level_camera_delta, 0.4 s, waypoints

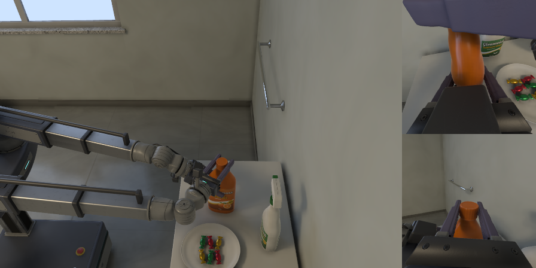R 51 824 791, 53 0 85, 85 0 -53, 38. L 42 943 775, 85 50 -16, -19 0 -98, 59. Camera 1065, -2 66 75, 100 3 0

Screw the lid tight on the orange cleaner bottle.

R501500499500512500491 L499500500500500501490
